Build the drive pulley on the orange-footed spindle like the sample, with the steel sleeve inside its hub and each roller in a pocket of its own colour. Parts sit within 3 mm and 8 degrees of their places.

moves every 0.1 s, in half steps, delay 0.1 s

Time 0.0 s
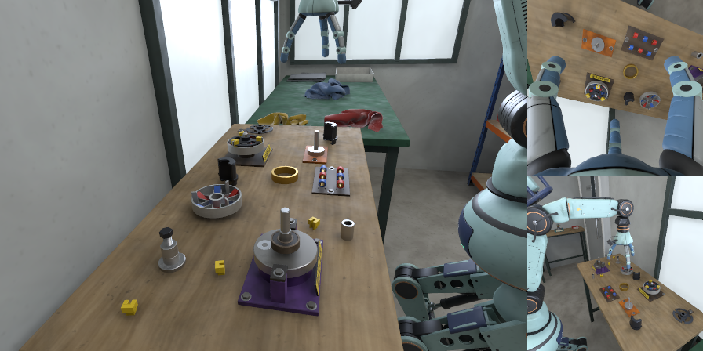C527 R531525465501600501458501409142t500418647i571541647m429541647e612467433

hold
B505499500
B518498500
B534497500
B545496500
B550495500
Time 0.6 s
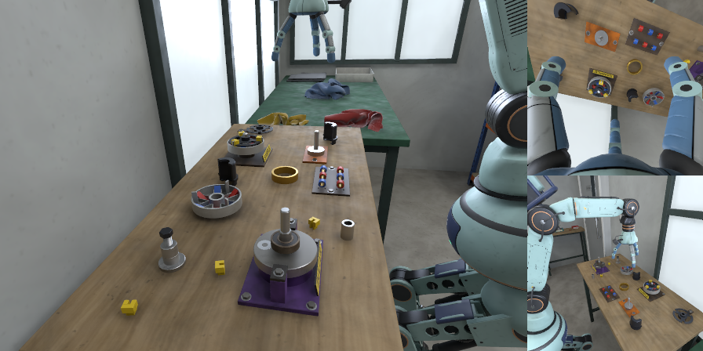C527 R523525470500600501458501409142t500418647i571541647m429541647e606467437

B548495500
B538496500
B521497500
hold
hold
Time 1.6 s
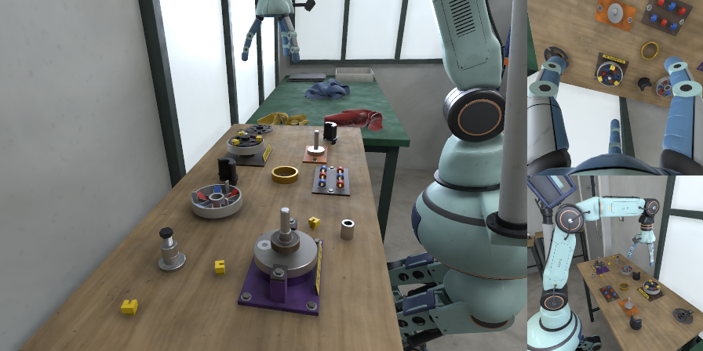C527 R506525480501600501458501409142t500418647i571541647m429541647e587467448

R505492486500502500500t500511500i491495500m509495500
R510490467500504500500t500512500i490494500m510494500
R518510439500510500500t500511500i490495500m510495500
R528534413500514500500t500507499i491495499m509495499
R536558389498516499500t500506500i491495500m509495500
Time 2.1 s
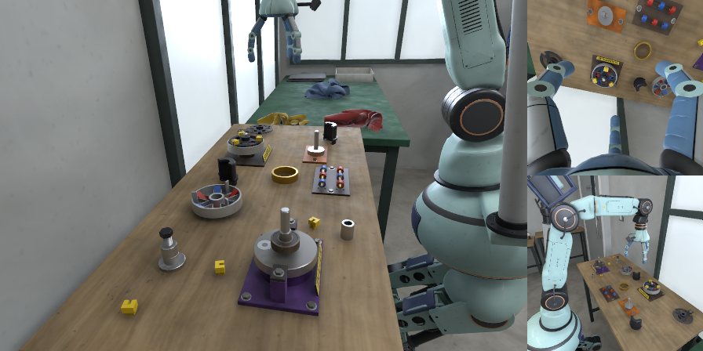C527 R509526470500600501454501411123t500430647i560535647m440535647e591466446

R538574376498518499500t500505500i491494500m509494500
R539580372497520500500t500506500i490494500m510494500
R540580370497520500500t500507500i490494500m510494500
R540580373498520499500t500508500i490494500m510494500
R540582370498520499500t500508500i490494500m510494500
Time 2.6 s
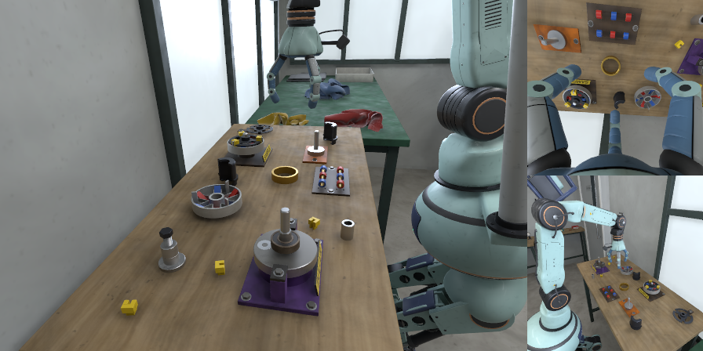C527 R519547436500600501439501421095t500440647i546526647m454526647e603463443

R540582370497520500500t500508500i490494500m510494500
R541582368497520500500t500508500i490494500m510494500
R541582368496520499500t500508500i489494500m511494500
R539580372496520499500t500511500i489494500m511494500
R535576384497518500500t500512500i495497500m505497500
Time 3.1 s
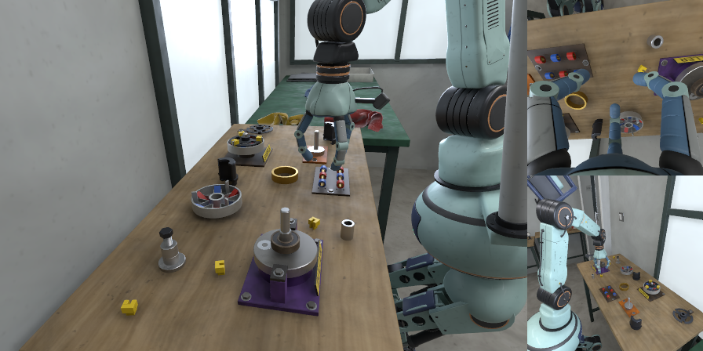C527 R530569400500600501425501434064t500452647i531518647m469518647e597464440

R525558414497512500500t500512500i495497500m505497500
R512530457t500512500
R502508491498502499500t500503499i494497498m506497498
R499500502t500511496i483490493m517490493
Rt500504499i496498499m504498499
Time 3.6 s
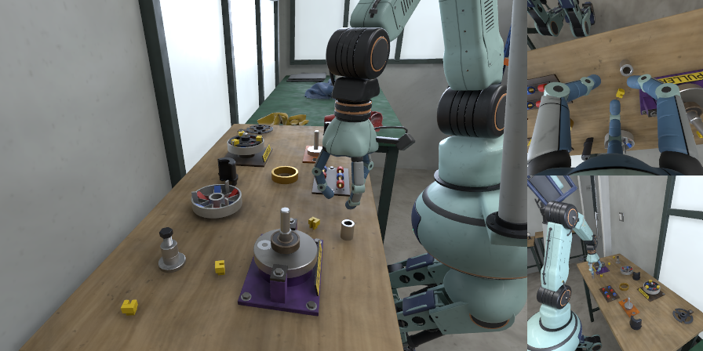C527 R534579385500600501420500440042t500467646i523513646m477513646e588466432

Rt500513497i487493495m512493495
R498500503t500498501i505503502m495503502 B500500502
R495500506500502500500t500498502i508505503m492505503 B500500505
R494500508500504500500 B500500508
R492500511500504500500 B500500511
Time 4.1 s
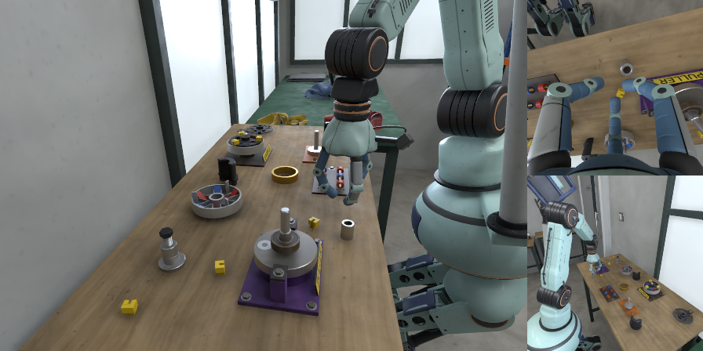C527 R534579385500600500420500440033t500473646i520512645m480512645e588466432

R489500514500506500500 B500500514
R487500518500506500500 B500500516
R486500519500508500500 B500500518
R486498522500508500500 B500500520
R485500524500508500500 B500500522
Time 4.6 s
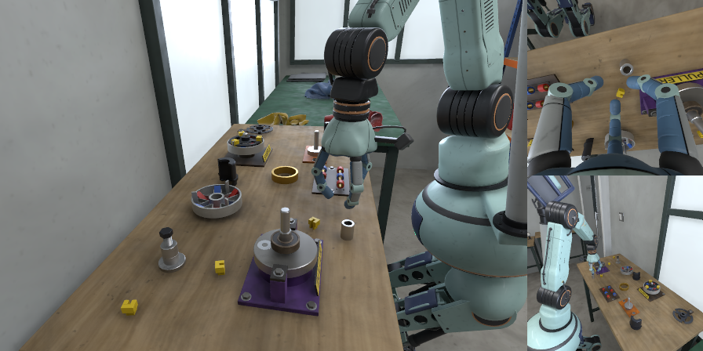C527 R534579385500600500420500440040t500472647i524514647m476514647e588466432

R483500522500508500500 B500500522
R483500522500510500500 B500500522
R483500522500510500500 B500500522
R484500521500508500500 B500500521
R486500519500508500500 B500500519
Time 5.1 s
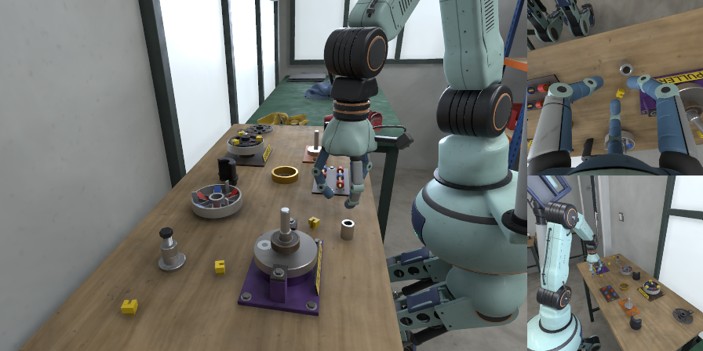C527 R534579385501600500420500440040t500472647i524514647m476514647e589466431

R488500519502506501500 B500500517
R490500517502506501500 B500500516
R490500513 B500500513
R491500508500504500500 B500500509
R495500506 B500500506
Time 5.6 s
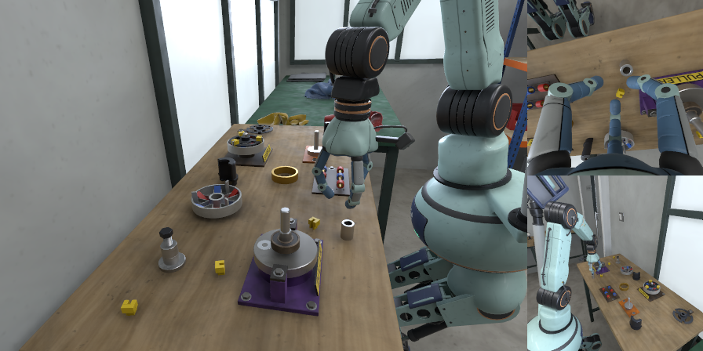C527 R534579385500600500421500439040t500472647i524514647m476514647e589466431

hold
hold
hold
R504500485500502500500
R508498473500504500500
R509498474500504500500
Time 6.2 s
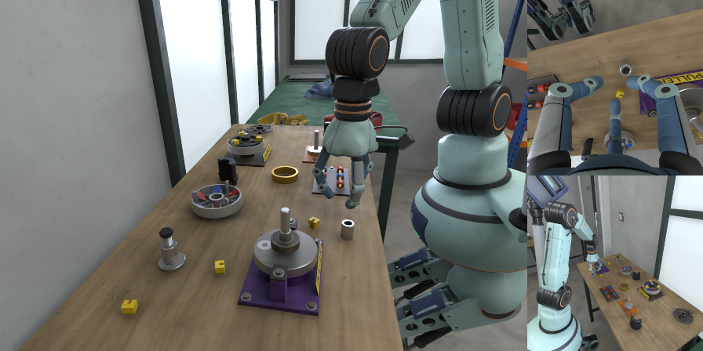C527 R535579384500600500420500440040t500472647i524514647m476514647e589466431

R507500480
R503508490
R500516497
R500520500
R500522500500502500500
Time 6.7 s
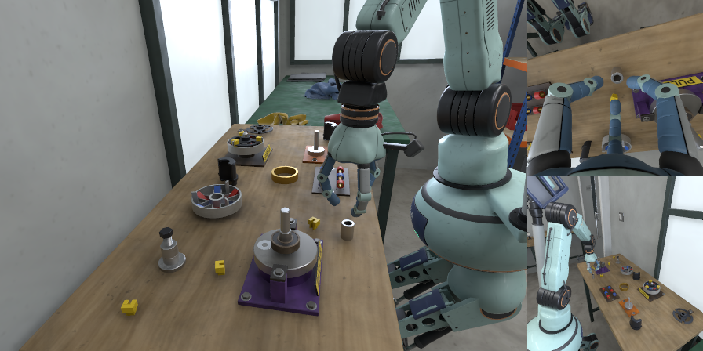C527 R536580379500600500419500442040t500472647i524514647m476514647e587467429

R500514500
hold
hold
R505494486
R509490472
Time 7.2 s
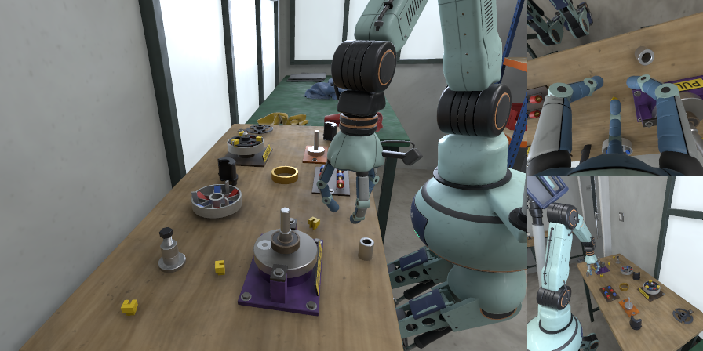C527 R536583379500600500418500442040t500472647i524514647m476514647e586468427

R516494452
R520498437497498500500
R515500454
R506500482
hold
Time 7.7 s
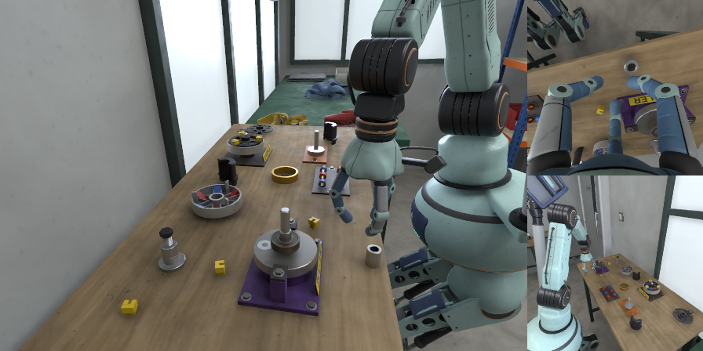C527 R540582367500600499419499442040t500472647i524514647m476514647e585469423

hold
hold
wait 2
R499500502500502500500 B500500501
R495500504 B500500503
R492500507500502500500 B500500507
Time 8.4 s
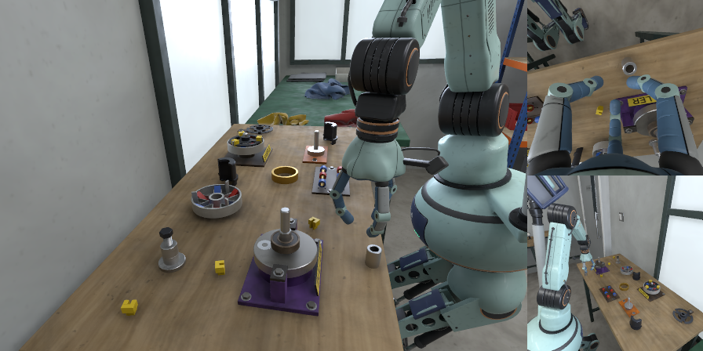C527 R540582367500600499419499442040t500472647i524514647m476514647e585469423

R490500510500504500500 B500500511
R488500513500506500500 B500500514
R484500515500508500500 B500500516
R481500518500508500500 B500500518
R480500520500508500500 B500500520
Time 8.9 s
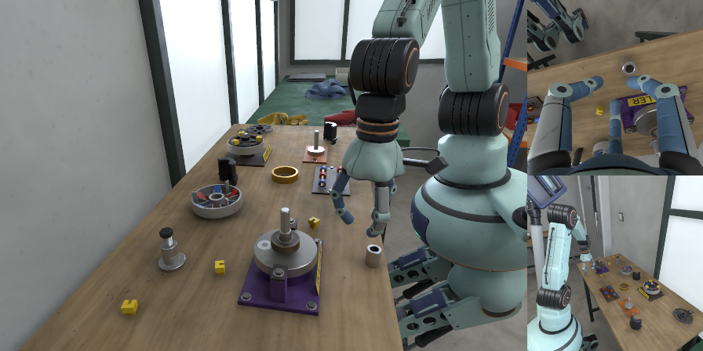C527 R540582367500600499418499442040t500472647i524514647m476514647e585469423

R479500522500508500500 B500500522
R479500522502508501500 B500500522
R479500522502508501500 B500500521
R480500520500508500500 B500500521
R481500518500508500500 B500500519
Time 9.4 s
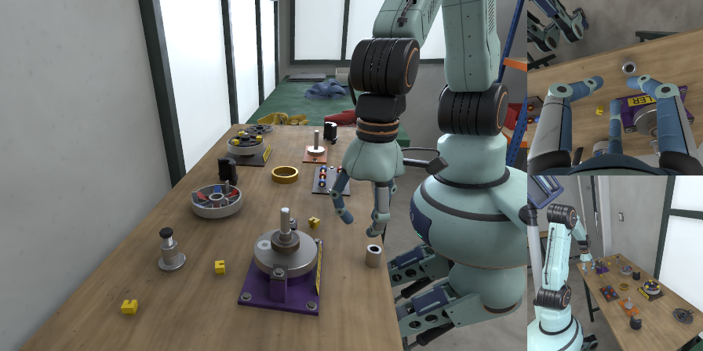C527 R539582367500600499419499442040t500472647i524514647m476514647e585469422

R482500517500508500500 B500500517
R488500513500506500500 B500500514
R490500510 B500500511
R492500507500502500500 B500500508
R495500504 B500500505
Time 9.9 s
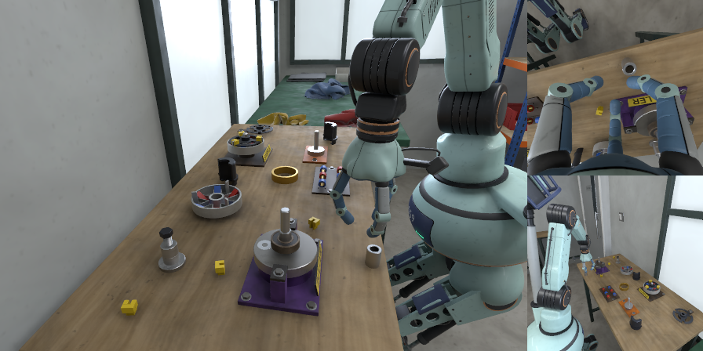C527 R540582367500600499419499442040t500472647i524514647m476514647e586469422

hold
hold
R504498485
R509498472
R511500466
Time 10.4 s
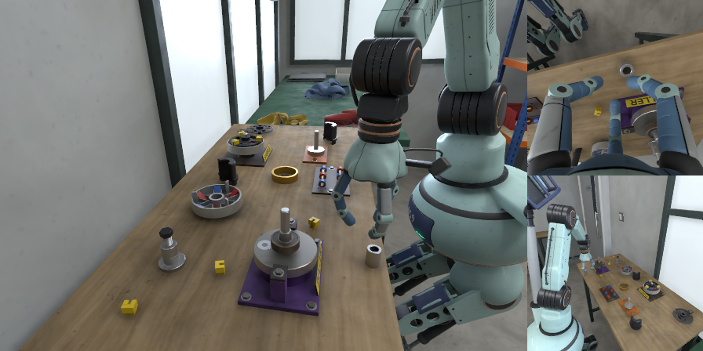C527 R540582365500600499419499442040t500472647i524514647m476514647e586469422

R510502467503502500500
R506502479
R502500491500500500500
hold
hold
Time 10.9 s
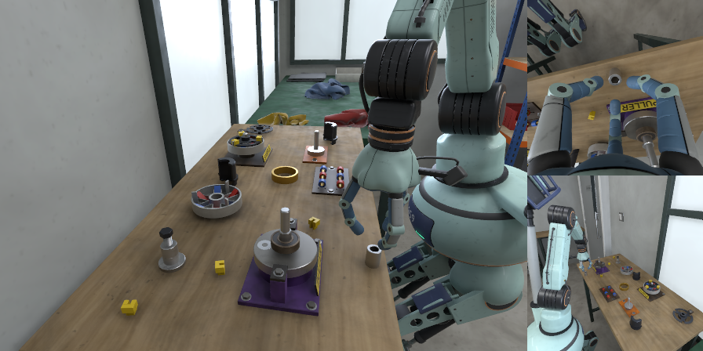C527 R542582359500600500419500442040t500472647i524514647m476514647e584471418

R502506501
R500512503
R499522502
R498530499
R500534500
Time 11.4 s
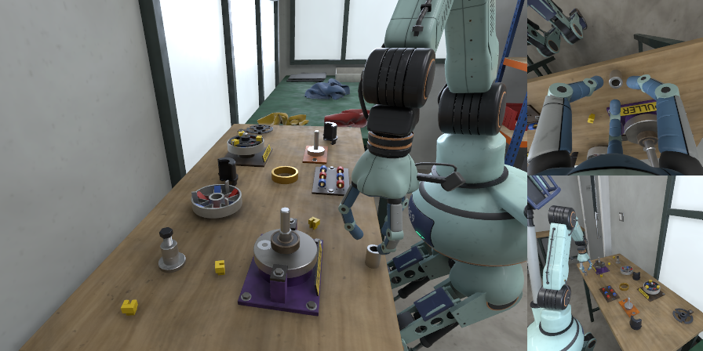C527 R542585360500600500419500442040t500472647i524514647m476514647e584471417

R500532500
R500524500
R500514500
hold
R500502500
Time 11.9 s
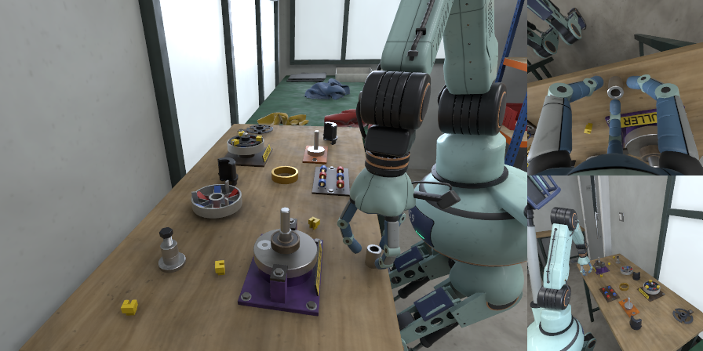C527 R542592360500600500419500442040t500472647i524514647m476514647e581473414

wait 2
Rt500505500i496497500m504497500
hold
Rt500505500i495497500m504497500
Rt500505500i495497500m505497500
Rt500505500i495497500m505498500
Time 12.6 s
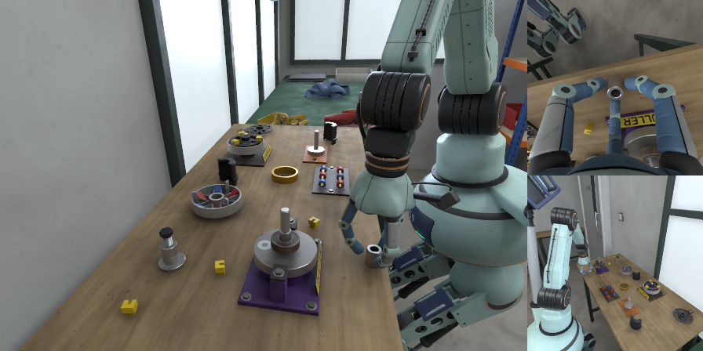C527 R542592359500600500419500442031t500477647i520512647m479512647e581473414

Rt500505500i495497500m505498500
Rt500505500i495497500m505497500
Rt500505500i499500500m505497500
Rt500503498i495497497m505497497
Rt500508496i489493494m511494494
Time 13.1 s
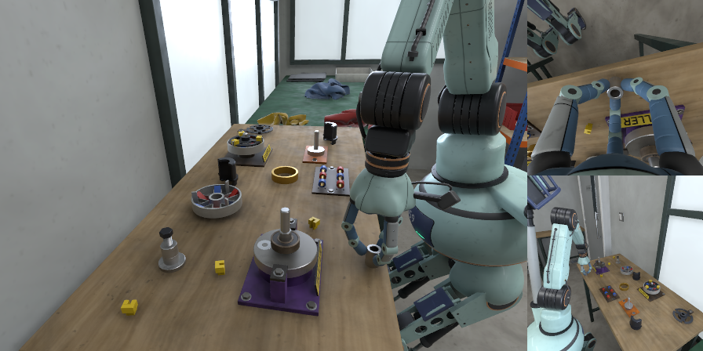C527 R542592359500600500419500442021t500482648i516509648m484509648e581473414

R500498500t500509495i486492493m512493493
R500488500m511493494
R501472506i488494494
R499446524
R497426548
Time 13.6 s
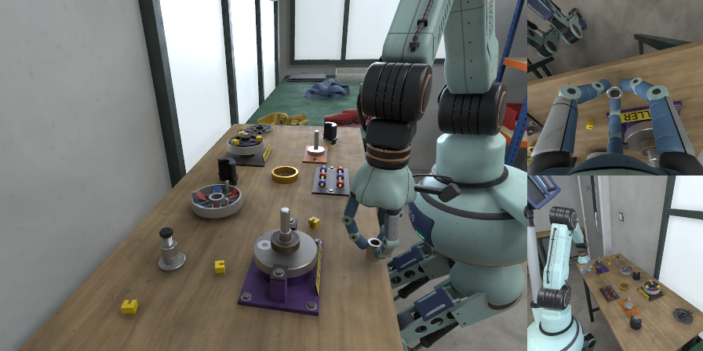C527 R542588360500600500419500442019t500483646i515508647m485509647e582472415

R497424580t500510495i487493493m512493493
R495436606500500500500t500511495i485492492m514492492
R493460622t500512494i483491491m515491491
R492482634500500500500
R494496635
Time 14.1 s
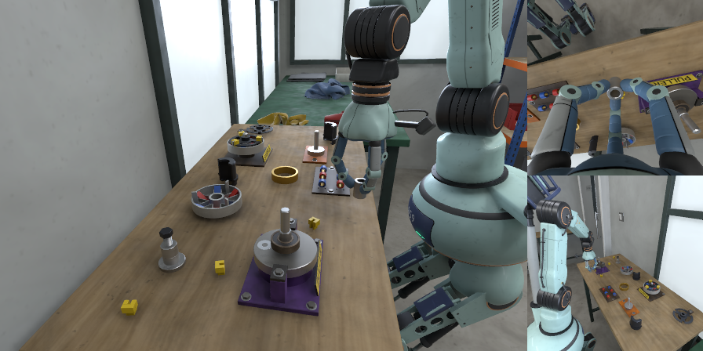C527 R541572387500600499419499442018t500483646i515508647m486509646e596464434

R492500637
R492502634
R492502637
R491502638
R491502638
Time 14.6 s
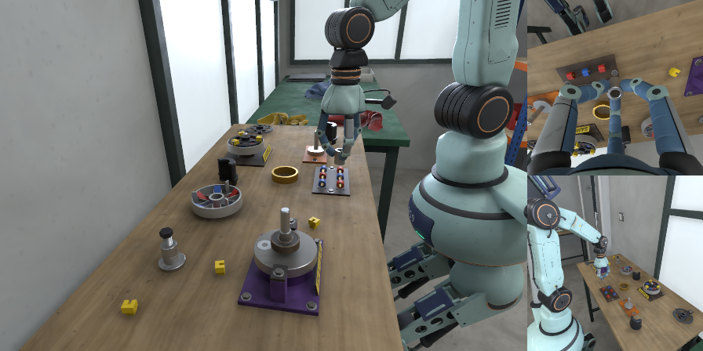C527 R539572424500600498419499442018t500483646i515508647m486509646e610462441

R491502638
R491502638
R490502640503500502500
R491502636
R494502625
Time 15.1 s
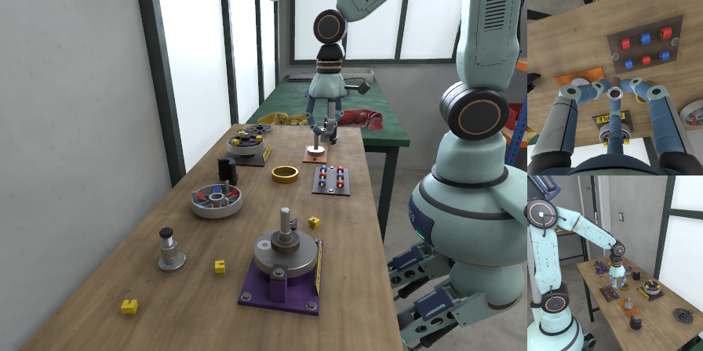C527 R537572461500600498419498442018t500483646i515508647m486509646e608462438

R494502608
R495502576
R497502548
R499502522
hold
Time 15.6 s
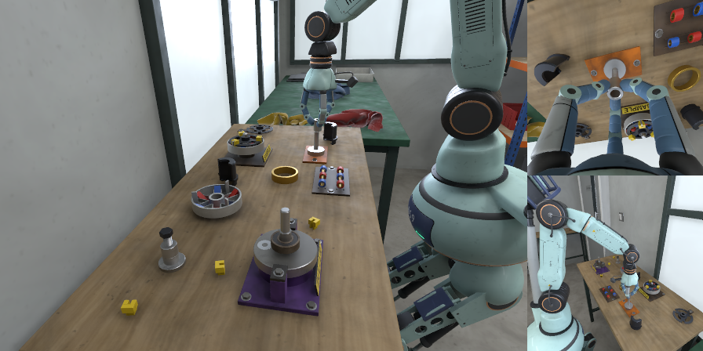C527 R537572483500600498419499442018t500483646i515508647m486509646e598464442

hold
hold
R497500498501500498500
R495500494
R496502495
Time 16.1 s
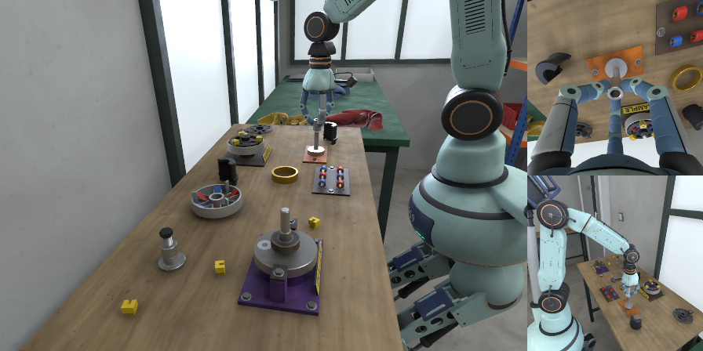C527 R536572483500600499419500442018t500483646i515508647m486509646e598464442

R498508499
R500516500
R500524500
R500528500
R500530500
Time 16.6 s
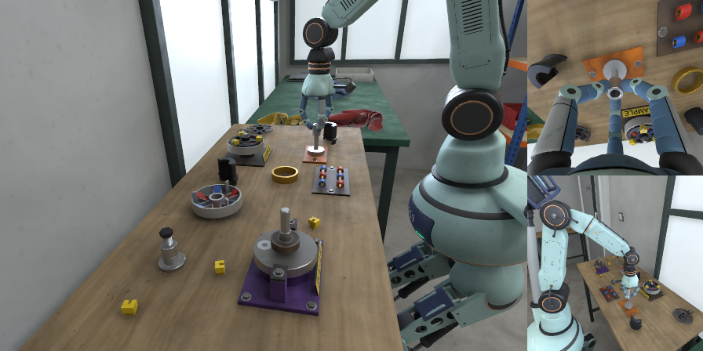C527 R536576482500600499419500442018t500483646i515508647m486509646e596464443

R499532502
R499532502
R502530501
R502528501
R499520502
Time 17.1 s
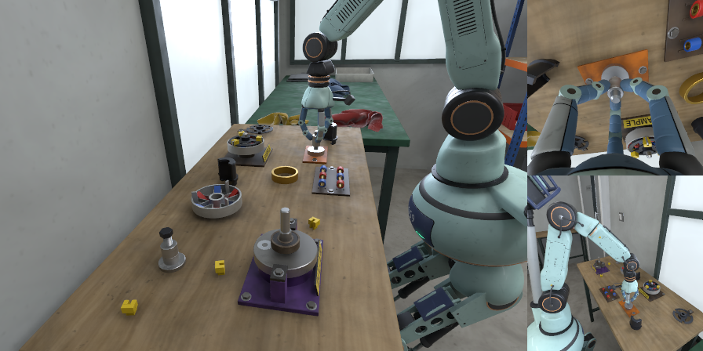C527 R536585482500600499419500442018t500484646i515508647m486509646e591466446

R499512502
R500506500
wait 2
Rt500506497i491495495m507495496
R499498502t500501500i499500500m501500500
R499488502t500498500i502501500m498501500
R500474500t500496500i503502500m497502500
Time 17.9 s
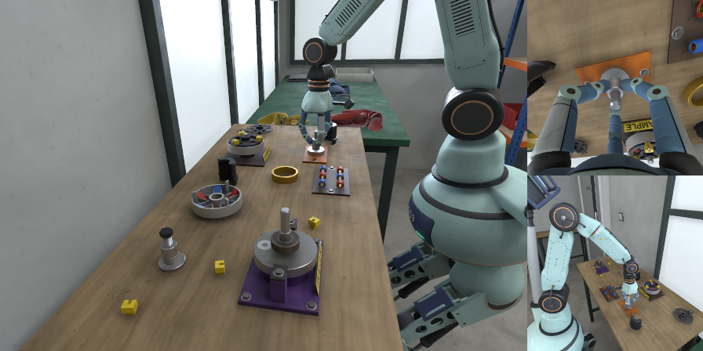C527 R536587482500600499419500442019t500483646i516509647m485509646e590466446

R500450500t500489500i509505500m491505500
R500432500t500477500i520512499m481511500
R500436497t500469500i527516499m472515500
R493454492t500464500i532519499m467518500
R476476475500502500500t500468500i530518500m468518500
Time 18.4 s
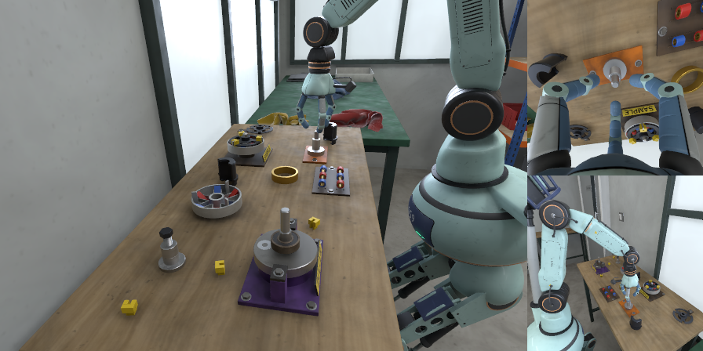C527 R536574482500600500419500442060t500461647i533519647m469519647e597464442

R458492453500506500500
R437500430498510499500t500488499
R422500411498512499500
R412500401500512500500t500498500
R408500396499512502500
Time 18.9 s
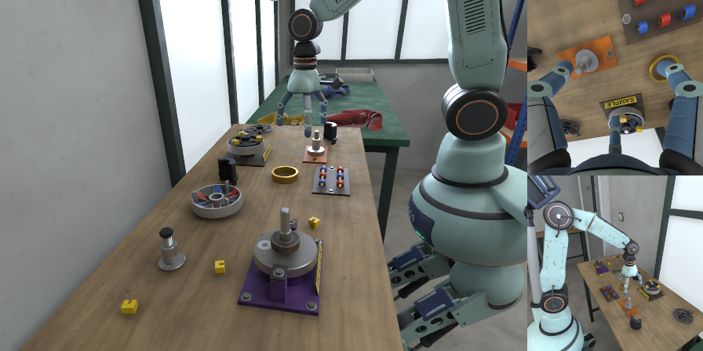C527 R522570468501600500415501448129t500428646i562536647m437536647e593465442

R408502396499512502500
R407500398499512502500
R406500395497512500500
R405502394497514500500
R407510398499514502500
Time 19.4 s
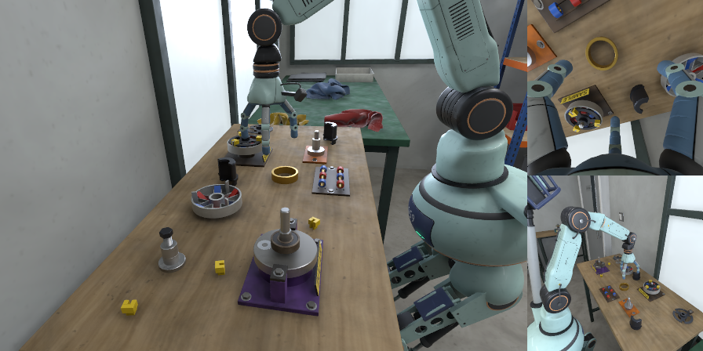C527 R497570439501600501409501458130t500427647i563536647m437536647e576472439

R407518398499512502500
R415534406499510502500
R427548420499510502500
R448544443498508503500
R470530467
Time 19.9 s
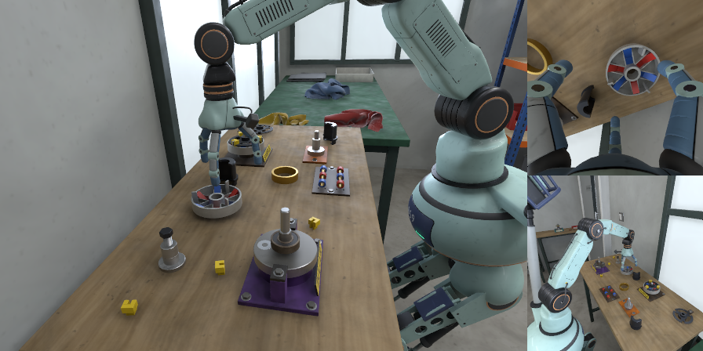C527 R473577414501600501405501468130t500427647i563536647m437536647e554488429

R485514486
R495504496
hold
hold
R500506500
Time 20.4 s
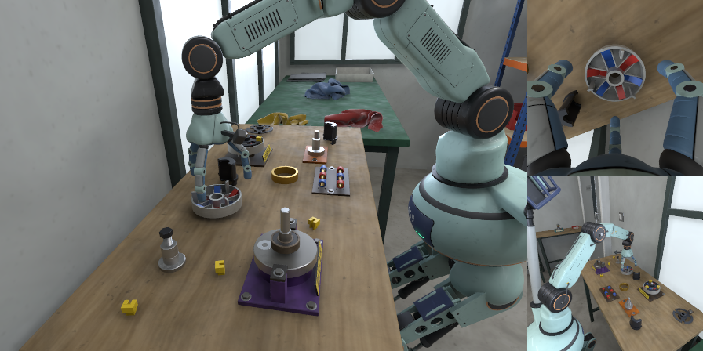C527 R469581409500600500405500470130t500427647i563536647m437536647e551492427

R500514500
R500526500
R500534500
R500538500
R499538502
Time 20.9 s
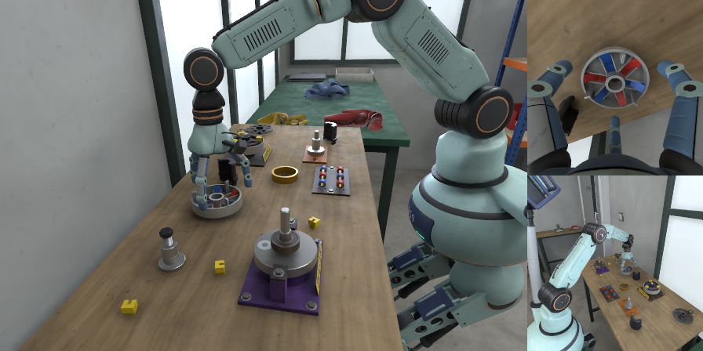C527 R469587409500600500405500470130t500427647i563536647m437536647e549494427

R500528500
R500518500
hold
hold
hold
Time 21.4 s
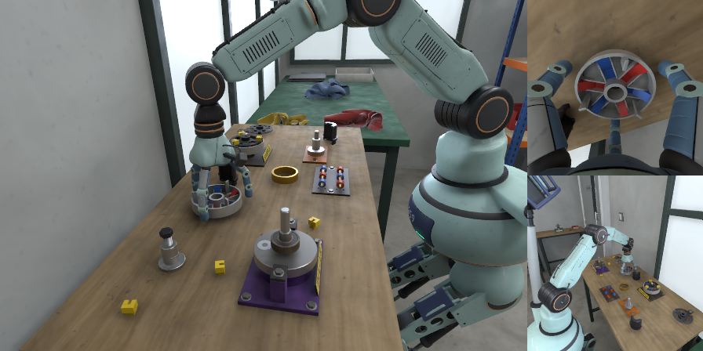C527 R469593409500600500405500470130t500427647i563536647m437536647e548496427

Rt500513500i491494500m509494500
hold
Ri491494500m509495500
Rt500505500i491495500m509495500
Rt500491500i501501500m510495500
Rt500495500i496498500m503498500
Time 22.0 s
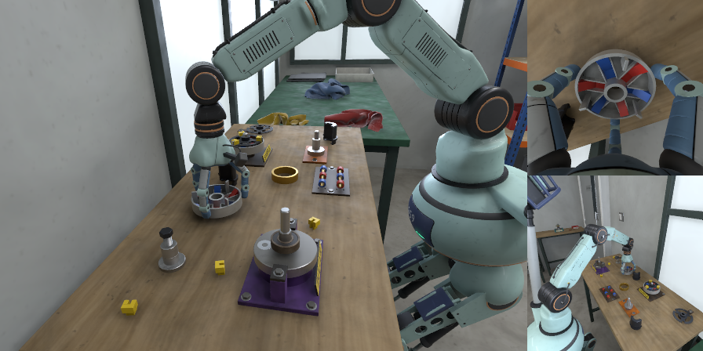C527 R469593409500600500405500470108t500439647i554531647m447531647e548496427

Rt500504501i487493501m512494501
Rt500516501i477487499m519490499
Rt500516501i475487499m522489499
hold
R500494500m522489498
R500482500
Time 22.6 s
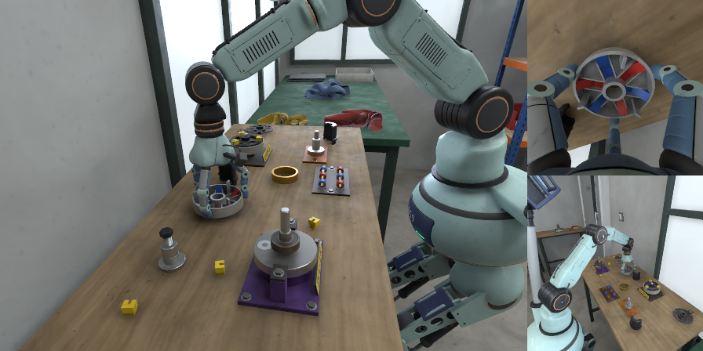C527 R469593409500600500405500470105t500437648i553529647m449528647e548496427

R502458501
R505432504m522490498
R515414516500508500500
R531408536501520498500
R553418560501532498500
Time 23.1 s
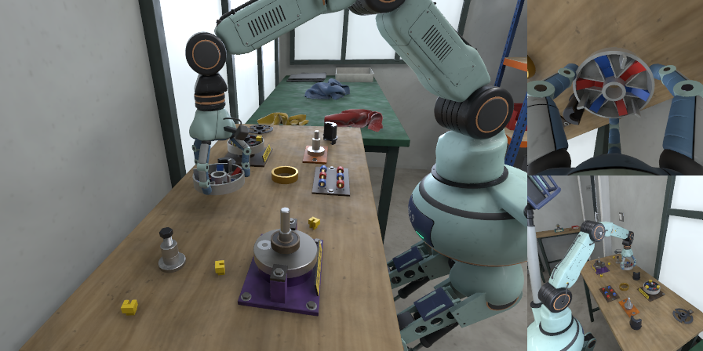C527 R471577412500600500403499474105t500437648i553529647m449527647e552490428

R574434581500544500500
R586458595500552500500
R592480604500556497500
R594494605500556497500
R593500602501556498500
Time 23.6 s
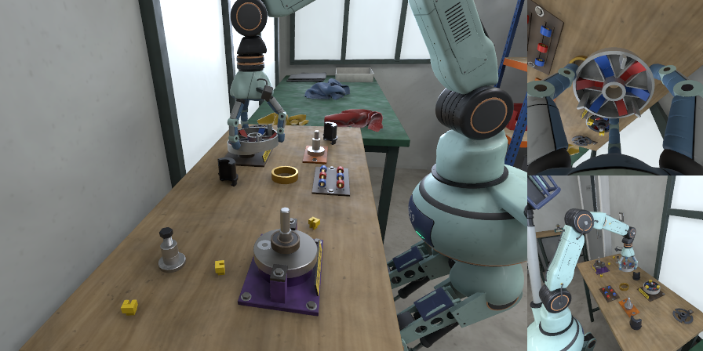C527 R493565435500600499402500518105t500437648i553529647m449527647e573473438

R593500602501556498500m523491498
R592500604501556498500
R594498605501556498500
R592498604501556498500
R587506598501554498500
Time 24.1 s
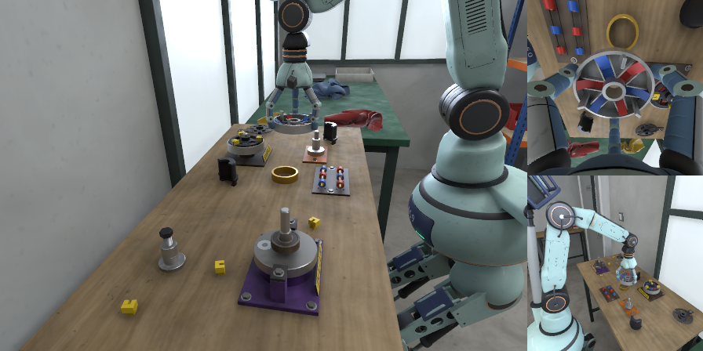C527 R519565463499600499424500566105t500437648i553529647m449528647e593465441

R577518588502548497500
R560526570502538497500
R540526547501524498500
R521518526501512498500
R508508509
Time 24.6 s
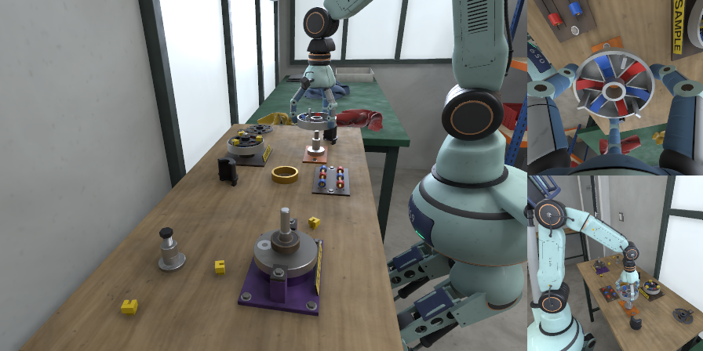C527 R536570482499600499452500587105t500437648i553529647m449528647e599463441

hold
hold
R499500504502500501500
R500504507500502503500
R499512504
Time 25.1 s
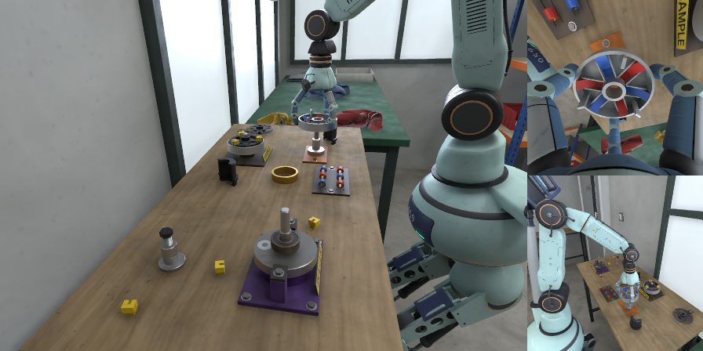C527 R536571483499600500452499588105t500437648i553529647m449528647e599463441

R500520503
R500524500
R500524500i476489498m523491498
R500516500
R500510500
